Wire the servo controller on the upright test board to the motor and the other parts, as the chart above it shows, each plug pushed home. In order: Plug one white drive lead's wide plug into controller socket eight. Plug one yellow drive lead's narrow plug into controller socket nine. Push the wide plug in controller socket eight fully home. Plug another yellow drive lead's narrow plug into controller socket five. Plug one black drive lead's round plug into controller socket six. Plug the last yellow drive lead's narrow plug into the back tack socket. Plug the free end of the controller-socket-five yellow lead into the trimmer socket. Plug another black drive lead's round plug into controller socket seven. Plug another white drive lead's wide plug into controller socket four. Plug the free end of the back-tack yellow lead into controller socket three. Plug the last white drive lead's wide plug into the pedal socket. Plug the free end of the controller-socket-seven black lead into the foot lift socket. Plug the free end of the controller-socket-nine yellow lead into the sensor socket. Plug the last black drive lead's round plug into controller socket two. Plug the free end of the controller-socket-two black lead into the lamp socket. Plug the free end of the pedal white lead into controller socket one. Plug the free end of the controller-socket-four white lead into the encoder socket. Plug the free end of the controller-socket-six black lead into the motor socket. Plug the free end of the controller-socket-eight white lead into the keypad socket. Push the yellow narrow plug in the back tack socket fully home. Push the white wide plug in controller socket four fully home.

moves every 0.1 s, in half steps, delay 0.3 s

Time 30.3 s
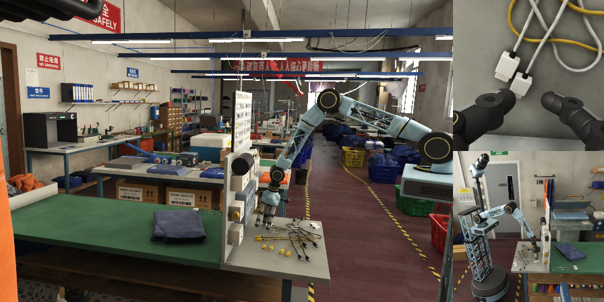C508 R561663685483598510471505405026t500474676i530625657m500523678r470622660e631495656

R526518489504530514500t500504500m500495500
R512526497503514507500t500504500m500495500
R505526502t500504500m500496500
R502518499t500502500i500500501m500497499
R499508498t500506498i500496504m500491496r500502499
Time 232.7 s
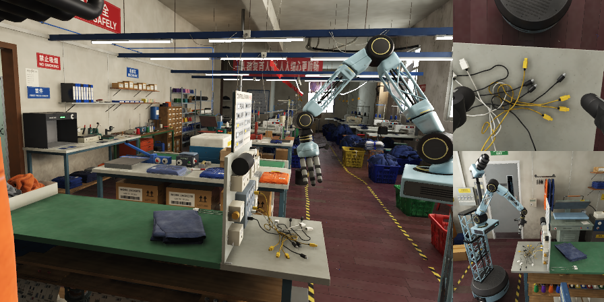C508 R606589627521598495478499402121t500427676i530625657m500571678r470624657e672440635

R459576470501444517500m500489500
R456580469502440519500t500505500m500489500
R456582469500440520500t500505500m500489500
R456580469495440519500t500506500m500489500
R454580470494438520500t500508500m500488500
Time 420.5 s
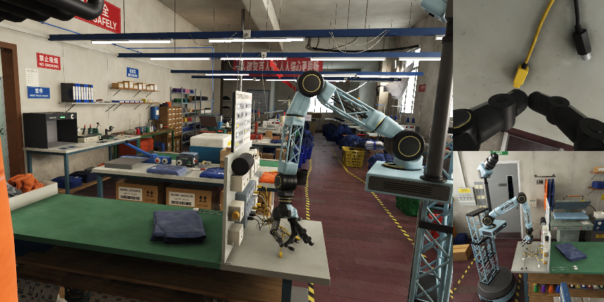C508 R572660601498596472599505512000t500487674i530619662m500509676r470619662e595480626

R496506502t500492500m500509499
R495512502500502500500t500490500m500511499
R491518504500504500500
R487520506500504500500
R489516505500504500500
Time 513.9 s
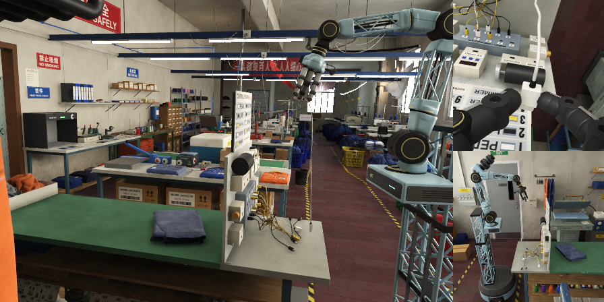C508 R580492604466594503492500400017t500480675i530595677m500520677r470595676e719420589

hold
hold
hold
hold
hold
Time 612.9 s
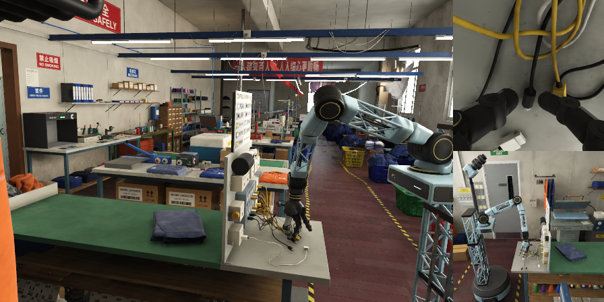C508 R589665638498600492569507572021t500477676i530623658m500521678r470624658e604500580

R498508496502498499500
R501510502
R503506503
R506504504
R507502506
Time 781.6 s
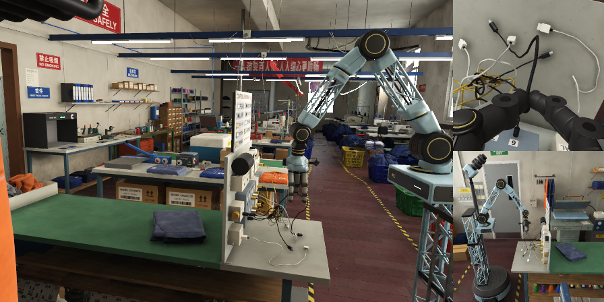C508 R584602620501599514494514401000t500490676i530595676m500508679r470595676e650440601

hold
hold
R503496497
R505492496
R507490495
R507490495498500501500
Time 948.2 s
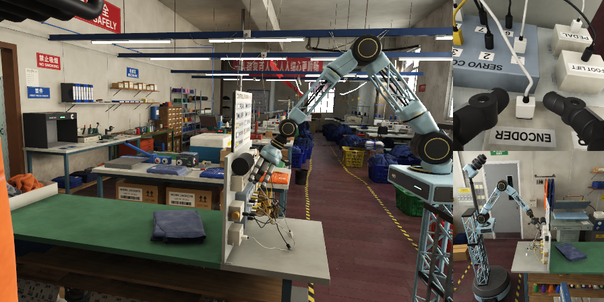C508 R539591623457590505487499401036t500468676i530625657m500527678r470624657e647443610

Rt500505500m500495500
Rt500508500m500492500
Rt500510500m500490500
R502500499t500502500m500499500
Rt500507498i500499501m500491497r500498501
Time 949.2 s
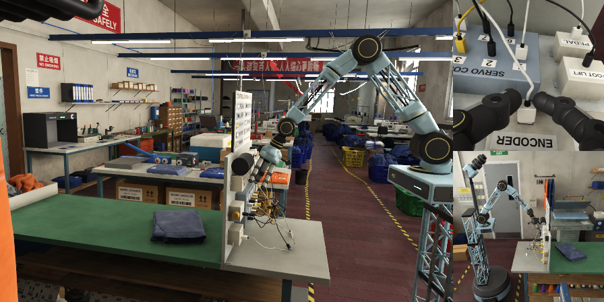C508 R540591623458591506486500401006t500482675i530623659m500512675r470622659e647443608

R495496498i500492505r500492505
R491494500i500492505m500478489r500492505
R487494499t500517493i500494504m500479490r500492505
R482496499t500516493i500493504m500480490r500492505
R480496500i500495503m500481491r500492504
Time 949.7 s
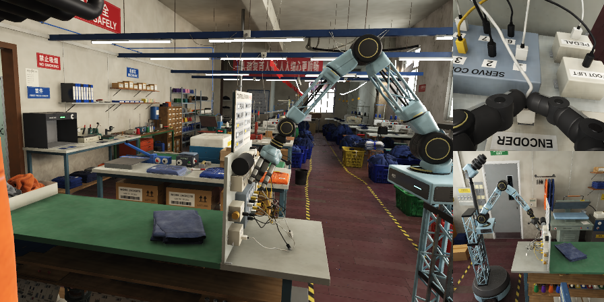C508 R540591623458591506485500401000t500485674i530610669m500508674r470610668e647443608

R478496501t500515494i500497501m500482492
R477496501i500498501m500484492r500496502
R479498503t500514495i500498501m500484493r500497501
Rt500513495i500497501m500485493r500497501
Rm500486494
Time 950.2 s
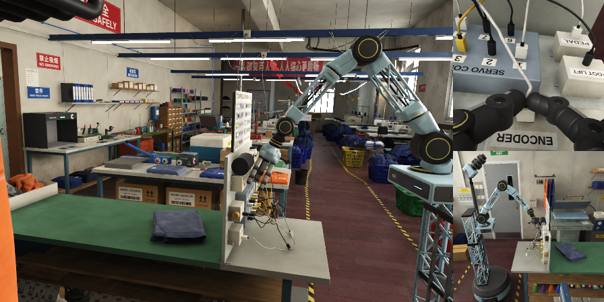C508 R539591623459591506485500401000t500485674i530601674m500508674r470598675e646444608

Rt500512495i500498501m500487494
Rt500511496i500497501m500488495
Rt500510496
R479498503m500489495
R478496501m500489496
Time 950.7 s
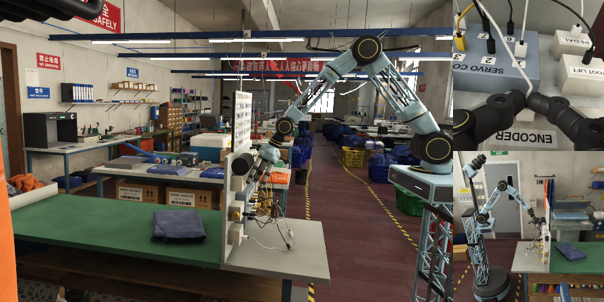C508 R539590623459591506485500401000t500485675i530596676m500508675r470594676e646444608

R477498501
hold
hold
R484500503
R489500500r500501500
R490500502t500505498i500508496m500495498r500508496
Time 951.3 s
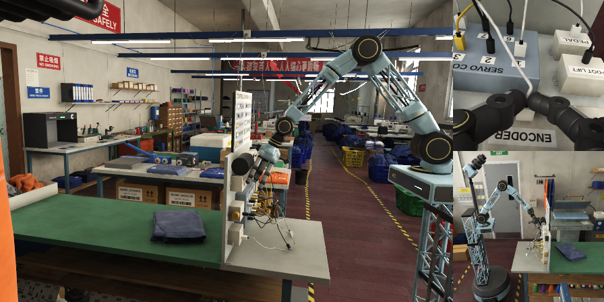C508 R538590623459591506485500401000t500485675i530594676m500508675r470594676e646444608

Rt500497500i500520489m500506501r500517491
Rt500491501i500519489m500513503r500522487
Rt500490501i500519487m500514503r500521485
R490498502t500488502i500514489r500514489
Rt500488503m500504501
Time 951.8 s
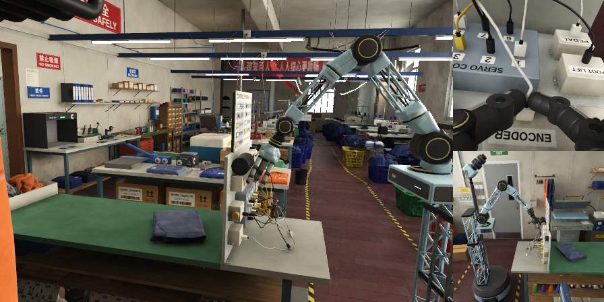C508 R538590623459591506485500401003t500485674i530607670m500511675r470606670e646444608

Rt500490502
Rt500496501
Rt500502500
Rt500504500
hold
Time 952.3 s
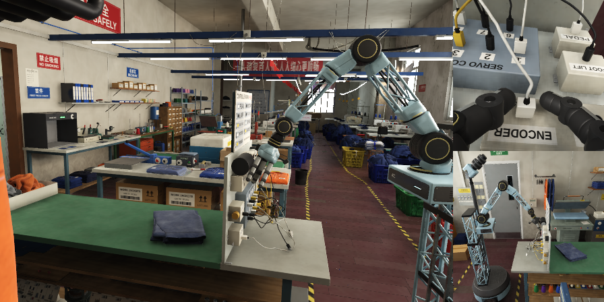C508 R537590623458591506486500401028t500472676i530624657m500523678r470624658e646444608

hold
R505498498
R514498496
R524492494
R534486492t500499500m500501500
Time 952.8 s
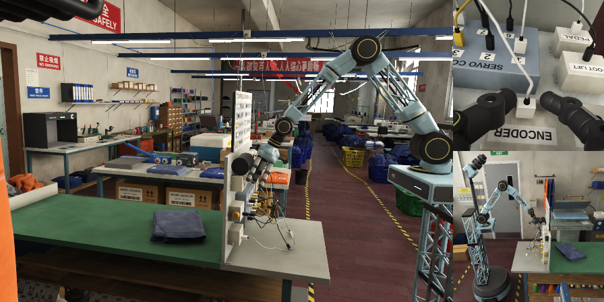C508 R537590623458591506486500401025t500475676i530624657m500523678r470624657e646444608

R548478490499500498500t500495500m500505500
R558472492498502496500t500492500m500508500
R570472496498504490500t500489500m500510500
R581478500498504486500t500488500m500511500
R589484503497504484500t500488500m500511500
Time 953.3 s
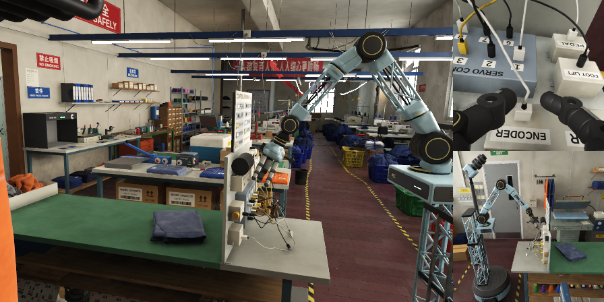C508 R545587621458591506486500401028t500474676i530624657m500524678r470624657e652439607

R592490506496506480500t500488500m500511500e547476493
R591504508496506476500t500488500m500512500e531484495
R584520507495504474500t500488500m500512500e512494503
R577540512494504472500t500488500m500512500
R574554515493504468500t500488500m500511500
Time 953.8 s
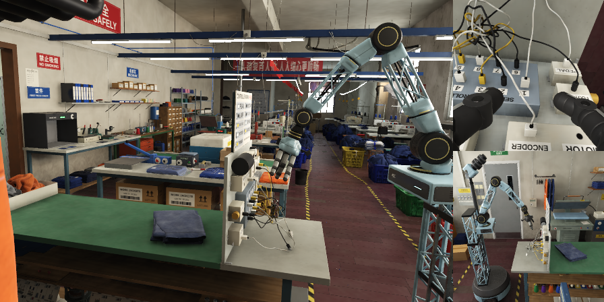C508 R569582621471595505481500402063t500456676i530624657m500542678r470624657e667430605

R571562517492502466500t500488500m500511500
R568564516492502466500t500487499m500511499
R566562515493502468500t500487499m500512499
R561556515494504472500t500490500m500509500
R546542510495502478500t500494500
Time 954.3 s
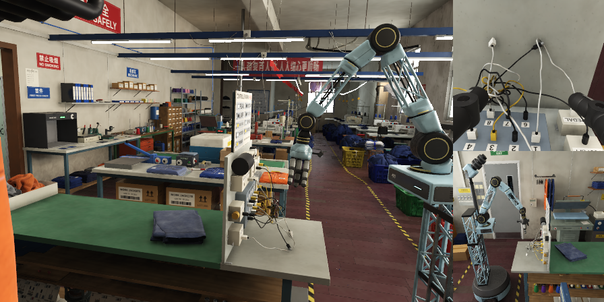C508 R590594625497600500478499402098t500439677i530624657m500560678r470624657e661434610

R529528507497502484500
R514512503
hold
R502500499
hold
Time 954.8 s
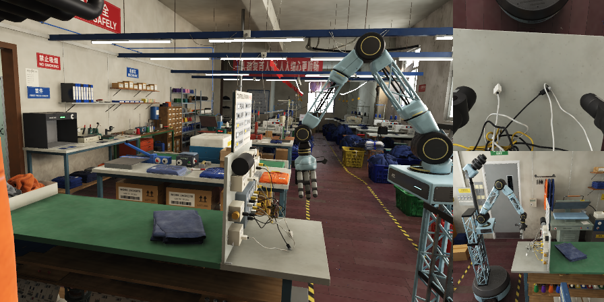C508 R603605627516599496476500403119t500428676i530624657m500570678r470624657e653440614

hold
hold
R500502500501510502500t500505500m500497500
R502504499501526502500t500508500m500493500
R503510497502546504500t500511500m500490500
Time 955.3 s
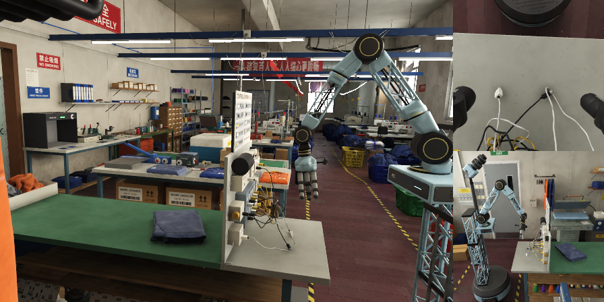C508 R603606627517598496476500403120t500428676i530624657m500571678r470624657e652440614

R505514496503564507500t500509500m500489500
R506516493504576509500m500489500
R507514495506580508500t500505500m500489500
R507516495507580506500t500505500m500489500e494498466
R504518494509580505500t500507500m500489500
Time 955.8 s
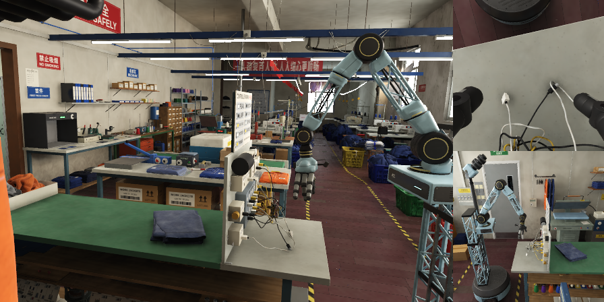C508 R604608627511599492440500420098t500438676i530624657m500559678r470624657e653440613

R500518491506580504500t500508500m500489500
R503518492503580503500t500508500m500489500
R499518494502580504500t500509500m500488500
R496518491497580503500t500510500m500488500
R494520492495580504500t500511500m500488500
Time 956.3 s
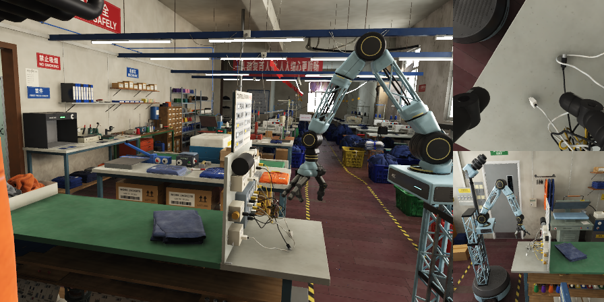C508 R604613625501600494401500484073t500446676i530624657m500543678r470624657e650441604

R495520493496580506500t500512500m500489500
R497520493497580508500t500512500m500495500
R496520491499580507500t500512500m500496500
R493520490500580509500t500512500
R493520490500578509500t500503499i500499501m500493499
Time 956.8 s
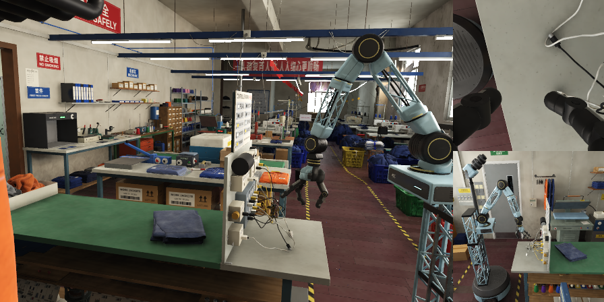C508 R603619623492600495418497556041t500461676i530624657m500525678r470624657e646443603

R495520493502566510500t500509497i500495505m500484495r500495504
R492518497502552510500t500503500i500501500m500501500r500501499
R490516498501546508500t500503500
R488518497502548510500t500501501r500503498e493516564
R482522495506554513500e485526566
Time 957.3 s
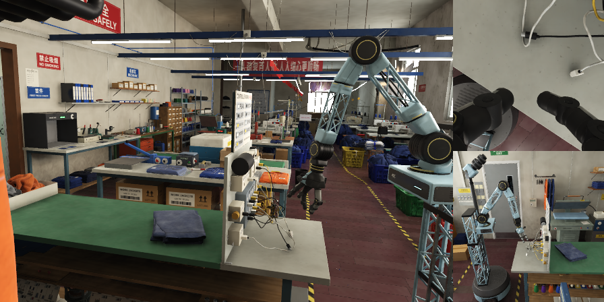C508 R601624621484599504473492596017t500474675i530623659m500514676r470622659e644445607

R479526496508558514500e476536554
R475530498511566515500e460544524
R473534494513572514500e445550494
R473534492516572511500e439552470
R475532493517566508500
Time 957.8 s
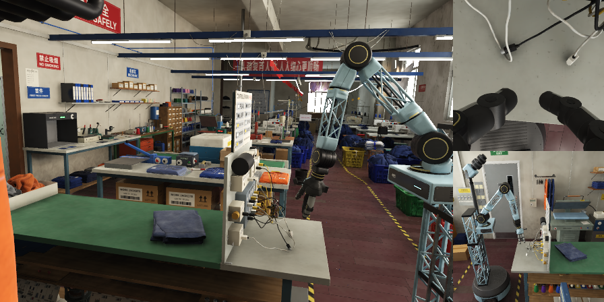C508 R597630621479596518524487596024t500475676i530624658m500522678r470625657e638453619

R481524495513550505500
R488516497508532503500
R493508499505516502500
hold
hold
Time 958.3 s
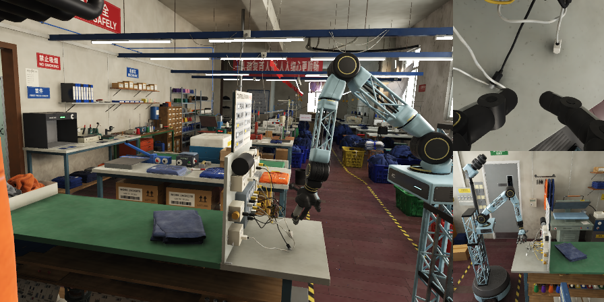C508 R591638620488591540574481565024t500475676i530624658m500523678r470625657e625464612

hold
R496506506500502500500t500502500m500498500
R490516511500504500500t500502499i500501499m500497499
R482530519501508502500t500506498i500498501m500491497r500497503
R476538526501512502500t500501500i500501499m500499500r500499500
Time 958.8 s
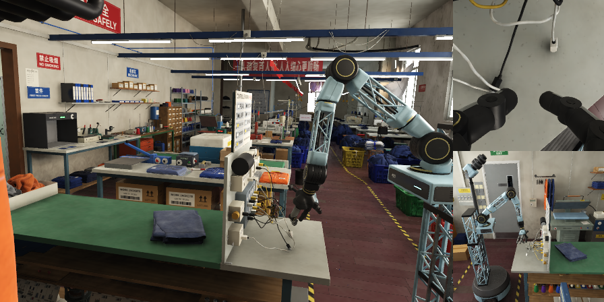C508 R591639620490590542577481561024t500475676i530624658m500523678r470625657e624466612

R473544529503514501500t500503499i500501499m500495499r500499501
R472544530503514503500t500498501m500504502r500502498
R474542525503514503500i500505496m500503501
R475540518501512502500
R479536507501508502500r500503497
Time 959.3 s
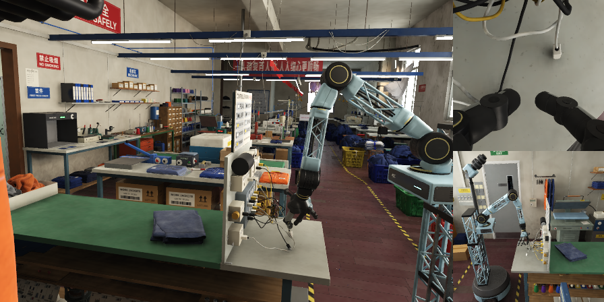C508 R586647625493590543582480554016t500479675i530620661m500517677r470623658e619474614

R482532499503506501500i500501499
R483528492503506501500
R483526492501506502500
R489522494501506502500
R491514495
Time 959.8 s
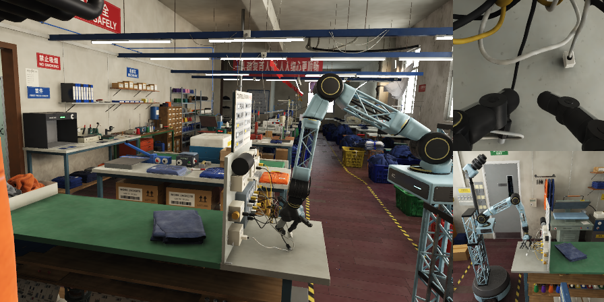C508 R579658629497589546587480545020t500477676i530625657m500520678r470622659e611487615

hold
R499502498
hold
hold
R500506500t500501500m500499500r500502498
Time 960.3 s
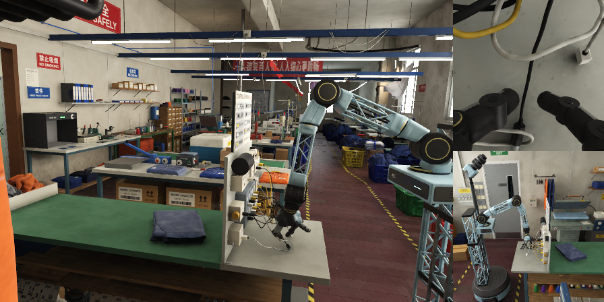C508 R577662627497588547589481541020t500477676i530625657m500520678r470623659e609490614

R500514500t500502499i500499501m500496499
R500520500t500501500i500500499m500499500
R498520501501502502500t500502499i500499501m500496499r500502498
R501518502t500506498i500495504m500492497r500499501
R503516501t500500501i500501500m500500501r500503497
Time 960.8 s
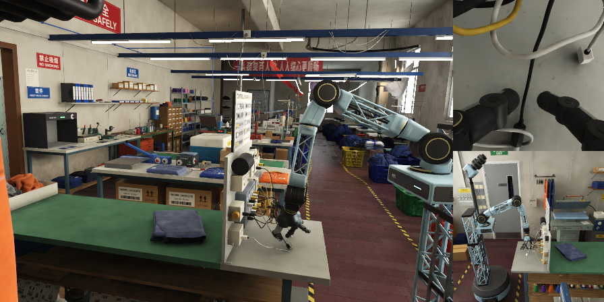C508 R577664627497588547589481542017t500478675i530624657m500518677r470622660e608493614

R500512500m500504501r500505496
R500510500m500505502
Rt500498501r500503497
hold
hold
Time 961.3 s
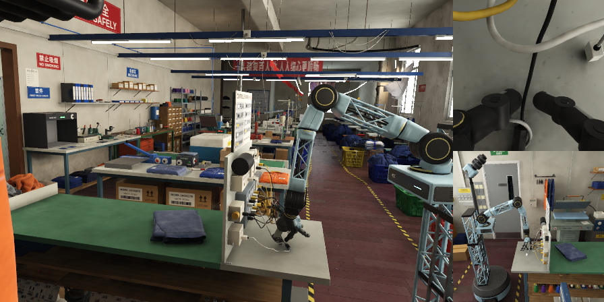C508 R577668627497588547590481541014t500480675i530623658m500516677r470622660e607496613

Rt500502500m500498500
Rt500506500m500495500
Rm500495500
Rt500506500m500495500
Rt500506500m500495500
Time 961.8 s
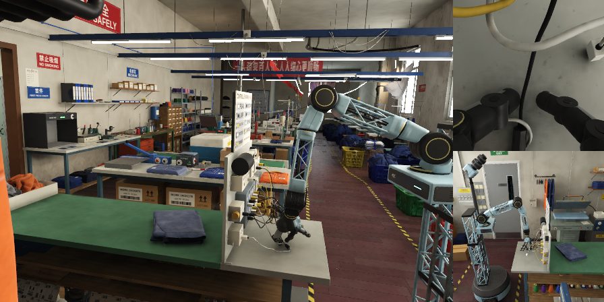C508 R577669627497588547590482541017t500479676i530624657m500518678r470625657e606496613

Rt500506500m500495500
Rt500506500m500495500
Rt500506500m500495500
Rt500506500m500494500
Rt500506499m500493499
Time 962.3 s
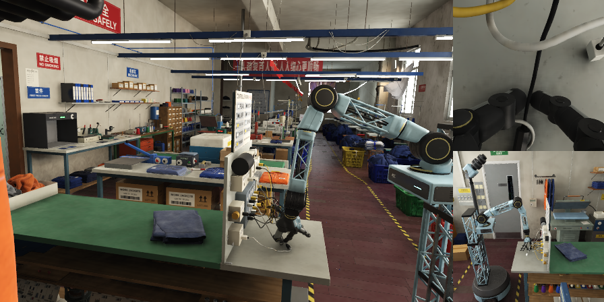C508 R577669627497588547590482541000t500488676i530624657m500510678r470625657e606496613

Rt500510495i500498502m500485493r500497502
Rt500519490i500493506m500472485r500493506
Rt500526486m500462477r500493506
Ri500492506m500463477r500492506
Rt500523488i500496503m500466480r500495503
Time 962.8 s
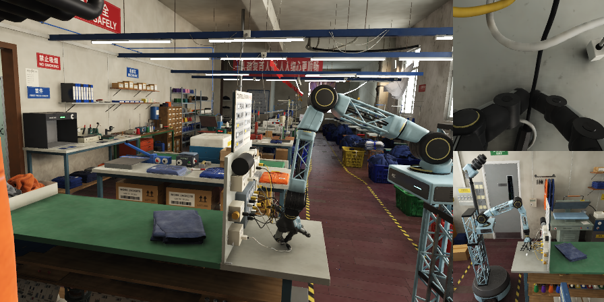C508 R577669627497588547590482541000t500491677i530624658m500508679r470623658e606496613

Rt500510494i500502499m500481489r500501499
Rt500495498i500508494m500501496r500508494
Rt500488500i500508493m500509499r500508494
Rt500487500i500505495m500511500r500507495
Rt500488500i500504497m500508501
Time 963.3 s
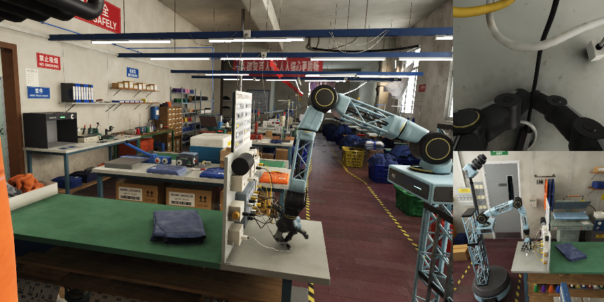C508 R577669627497588547590482541000t500491676i530618663m500509679r470616663e606496613

Rt500492500i500503497m500503500
Rt500495500i500504496
R499498498t500499500i500502498
R500494496t500501500i500501499
R500492496t500503500
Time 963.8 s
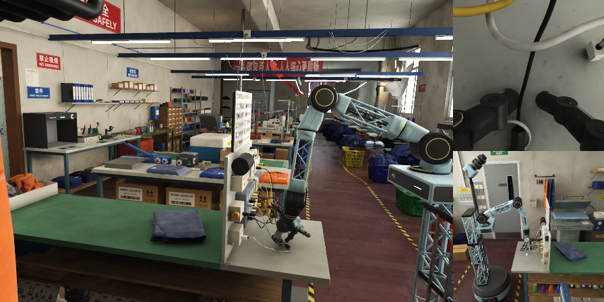C508 R577669627497588547589482541018t500477676i530623658m500518678r470625657e606496613

Rt500503500
hold
hold
Rt500501500
R497498499
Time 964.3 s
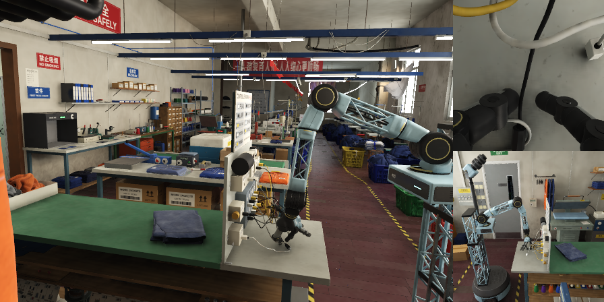C508 R577668627497588547589482541016t500479676i530625657m500518678r470625657e607496613

R494498496
R493498494
hold
hold
R498500501
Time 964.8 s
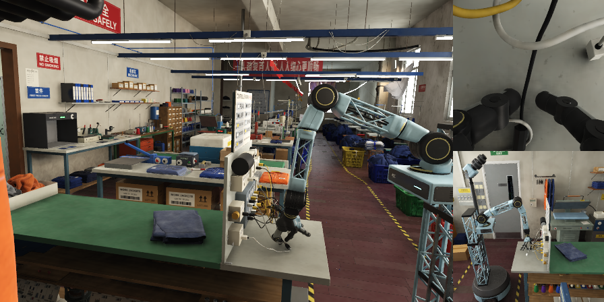C508 R576667626497588547589482541015t500480675i530625657m500518678r470625657e607496612

Rt500504500m500496500
hold
Rt500504500m500496500
Rt500504500m500496500
Rt500504500m500496500
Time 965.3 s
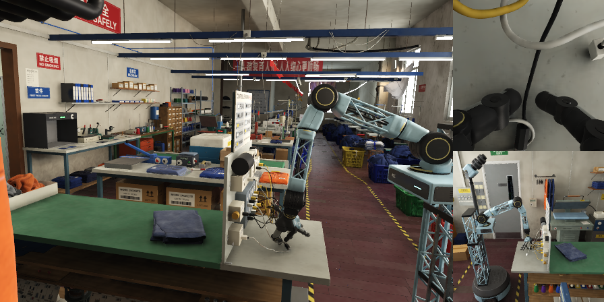C508 R575667626497588547589481541012t500481675i530625657m500516678r470625657e607496612

Rt500504500m500496500
Rt500504500m500495500
Rt500504500m500495500
Rt500505500m500494500
Rt500506500m500493500
